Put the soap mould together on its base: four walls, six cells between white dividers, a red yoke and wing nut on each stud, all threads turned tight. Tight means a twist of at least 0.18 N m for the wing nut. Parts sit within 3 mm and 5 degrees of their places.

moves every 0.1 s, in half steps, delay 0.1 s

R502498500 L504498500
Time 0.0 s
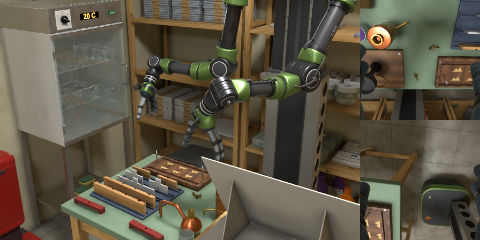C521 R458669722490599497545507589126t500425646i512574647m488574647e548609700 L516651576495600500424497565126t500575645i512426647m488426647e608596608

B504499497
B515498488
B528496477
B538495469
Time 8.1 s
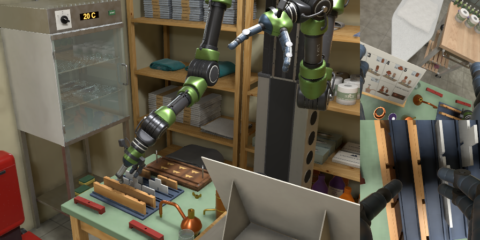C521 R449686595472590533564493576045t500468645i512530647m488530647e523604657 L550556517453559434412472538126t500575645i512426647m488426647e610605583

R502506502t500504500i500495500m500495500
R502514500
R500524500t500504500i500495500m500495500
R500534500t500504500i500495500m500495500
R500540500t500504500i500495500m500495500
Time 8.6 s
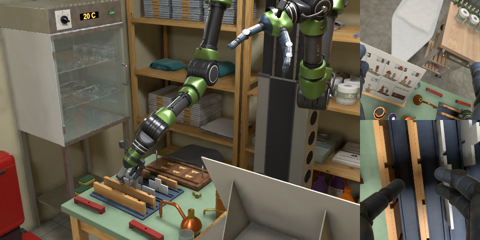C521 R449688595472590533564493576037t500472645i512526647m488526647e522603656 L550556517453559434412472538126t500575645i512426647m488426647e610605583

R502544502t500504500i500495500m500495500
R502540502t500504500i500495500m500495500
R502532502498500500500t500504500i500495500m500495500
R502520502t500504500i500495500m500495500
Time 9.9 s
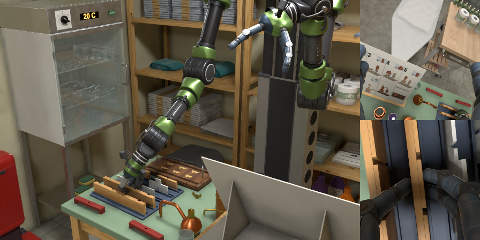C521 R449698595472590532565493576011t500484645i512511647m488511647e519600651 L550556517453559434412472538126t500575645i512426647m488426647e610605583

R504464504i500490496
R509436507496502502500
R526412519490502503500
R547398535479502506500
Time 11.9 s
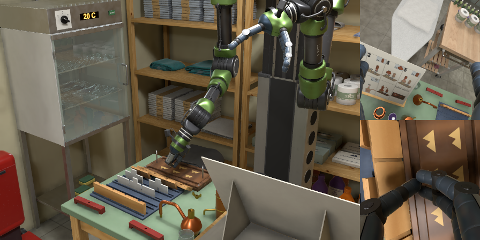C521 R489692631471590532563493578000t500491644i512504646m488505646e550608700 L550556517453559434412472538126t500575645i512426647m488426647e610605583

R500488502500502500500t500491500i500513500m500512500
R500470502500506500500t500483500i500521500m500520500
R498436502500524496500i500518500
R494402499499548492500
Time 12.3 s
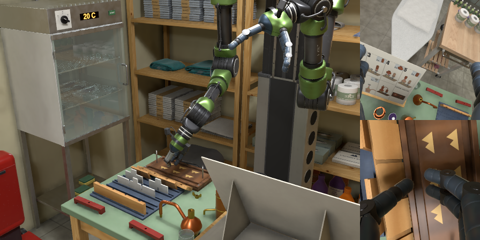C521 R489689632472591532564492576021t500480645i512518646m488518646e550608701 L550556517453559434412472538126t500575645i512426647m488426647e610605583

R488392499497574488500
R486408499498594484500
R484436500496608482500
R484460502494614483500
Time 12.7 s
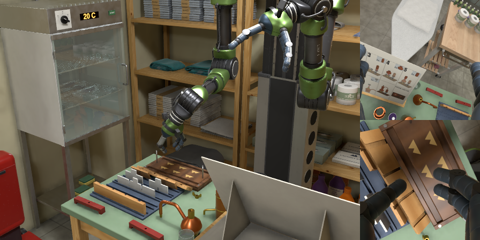C521 R488673632495593538590488542034t500474645i512525646m488525646e548609695 L550556517453559434412472538126t500575645i512426647m488426647e610605583

R484478504489616485500
R485490505487616487500
R485496507487614489500
R487502507485614493500
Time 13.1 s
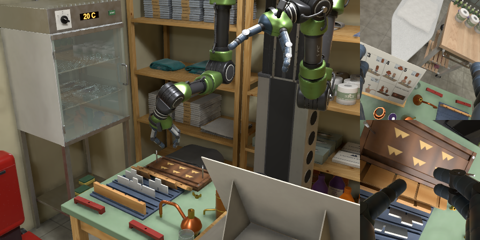C521 R486669631526594523595479478034t500474645i512525646m488525646e542610684 L550556517453559434412472539126t500575645i512426647m488426647e610605583

R487506507484614495500
R487510507484614499500
R489512505484614500500
R491512505485614505500
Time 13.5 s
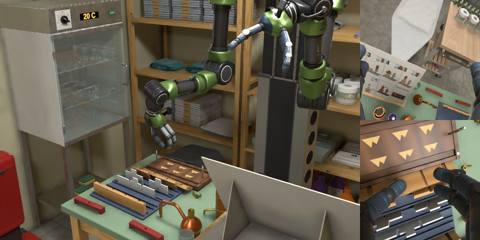C521 R484671631534594492560471425034t500474645i512525646m488525646e539609681 L550556517453559434412472539126t500575645i512426647m488426647e610605583

R493512505487614507500
R494510503489614509500
R496510504491614509500
R496508502493614511500
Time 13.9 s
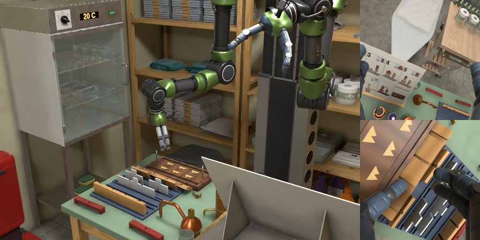C521 R482673631516593466502466406034t500474645i512525646m488525646e543610684 L550556517453559434412472538126t500575645i512426647m488426647e610605583

R496506500495616512500
R494502497497616512500
R496500498501616510500
R494498495503616508500
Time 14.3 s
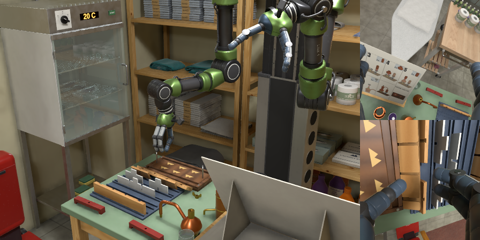C521 R480674631484592464445461426034t500474645i512525646m488525646e549609688 L550556517453559434412472538126t500575645i512426647m488426647e610605583

R497498494503616506500
R495498493504616504500
R495496493506616505500
R493496491506616503500
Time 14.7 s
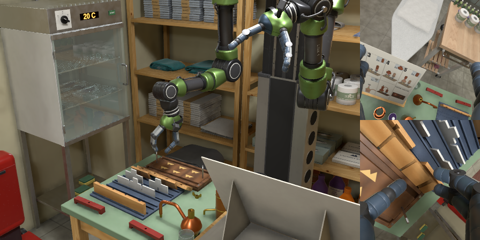C521 R479674630462591486412459477034t500474645i512525646m488525646e550609690 L550556517453559434412472538126t500575645i512426647m488426647e610605583

R493496491506616501500
R491496491506616499500
R491496491506616499500
R491498493506616499500
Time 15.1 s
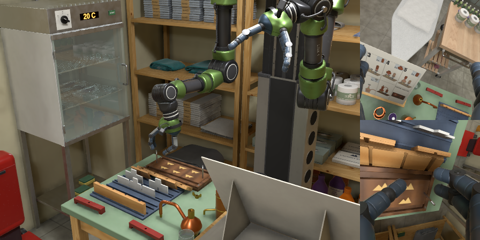C521 R477673629462591517417458536034t500474645i512525646m488525646e545609687 L550556517453559434412472538126t500575645i512426647m488426647e610605583

R489500493504616496500
R489502493502616496500
R489508493503616494500
R488512495503614494500
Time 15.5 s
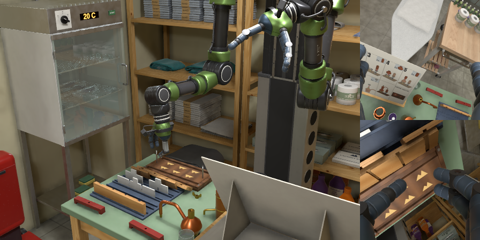C521 R475673628484591539458458580034t500474645i512525646m488525646e539609681 L550556517453559434412472538126t500575645i512426647m488426647e610605583

R486520495501614494500
R486528495498614496500
R488550497498610496500
R488574499498604496500
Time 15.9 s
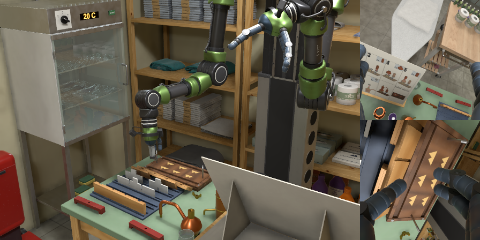C521 R474678627516590540516458589034t500474645i512525646m488525646e533609676 L550556517453559434412472538126t500575645i512426647m488426647e610605583

R492582499498580498500
R496568500498552500500
R500544500
R502522502498510502500
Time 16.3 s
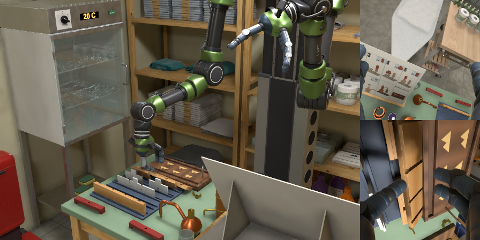C521 R473690626534590528552457574034t500474645i512525646m488525646e529608674 L550556517453559434412472538126t500575645i512426647m488426647e610605583

hold
R502500502
hold
hold
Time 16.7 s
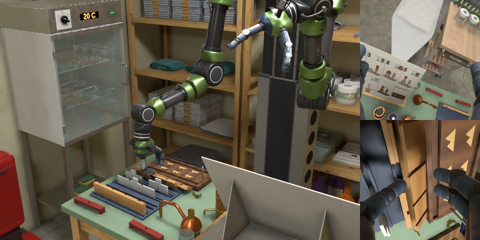C521 R473692626534590527554458573034t500474645i512525646m488525646e529608674 L550556517453559434412472538126t500575645i512426647m488426647e610605583

R500502500
R500512500
R498522500
R498530500
R500532502
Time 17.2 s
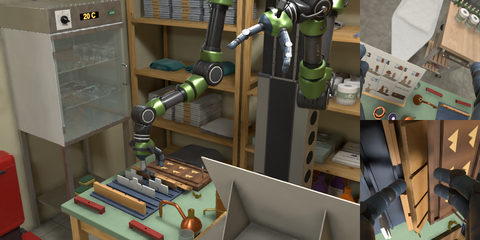C521 R472694626534590527554458573034t500474645i512525646m488525646e528608673 L550556517453559434412472538126t500575645i512426647m488426647e610605583

R502526504
R505518507
R507508509
R509504513
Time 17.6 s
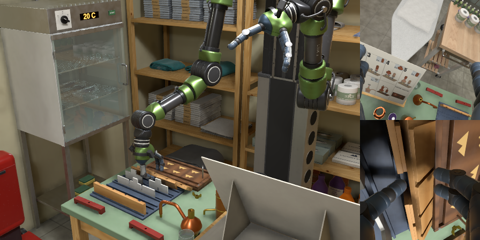C521 R472699626534590527554458573034t500474645i512525646m488525646e527608672 L550556517453559434412472538126t500575645i512426647m488426647e610605583

R511500513
R511498513
R511498513
R509498513
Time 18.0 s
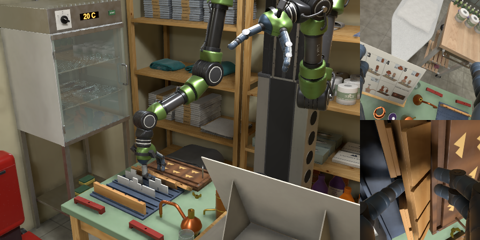C521 R474699628534590527554458573034t500474645i512525646m488525646e528608674 L550556517453559434412472538126t500575645i512426647m488426647e610605583

R511498513502500500500
R509496511
R507496509t500501501
hold
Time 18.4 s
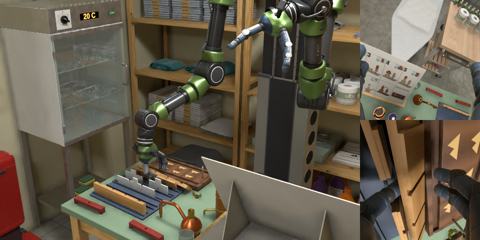C521 R475699630534590527554458572035t500473645i512525646m488525646e530608675 L550556517453559434412472538126t500575645i512426647m488426647e610605583

hold
hold
hold
R500498498500502498500t500502499i500495500m500495500
R500496498502504496500
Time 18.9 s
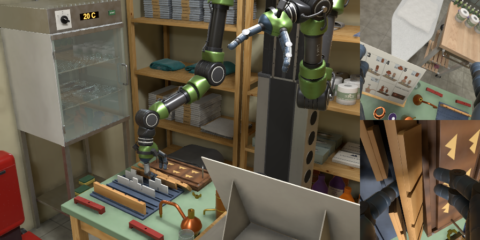C521 R475699630534590528554458572035t500473646i512525646m488525646e531608675 L550556517453559434412472538126t500575645i512426647m488426647e610605583

R500494496504506496500i500495500
R500494496504506496500i500495500m500495500
R500494496504506496500i500495500m500495500
R500496496502506496500i500495500m500495500
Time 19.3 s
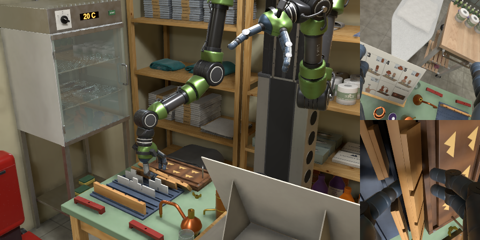C521 R475698630536589528556455570028t500475646i512519647m488520646e529608674 L550556517453559434412472538126t500575645i512426647m488426647e610605583

R500496498502504496500i500495500m500495500
Ri500495500m500495500
Ri500495500m500495500
Ri500495500m500495500
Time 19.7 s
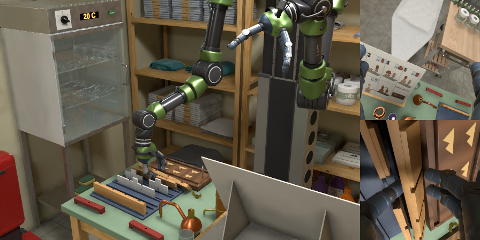C521 R475698629539588529556453568022t500475645i512514647m488514647e528608673 L550556517453559434412472538126t500575645i512426647m488426647e610605583

Ri500495500m500495500
Ri500495500m500495500
Ri500495500m500495500
Rt500502499i500499499m500499499
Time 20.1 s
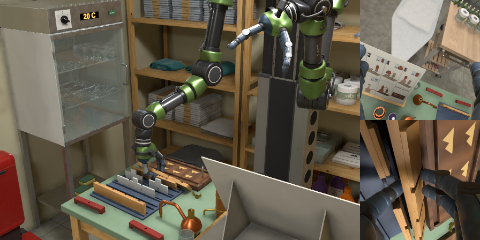C521 R475698629539587529556453568017t500475645i512508647m488508647e528608673 L550556517453559434412472538126t500575645i512426647m488426647e610605583

Rt500507498i500497498m500497498
Rt500512496i500494496m500494496
R502498502t500514496i500491496m500491496
R504496504t500512496
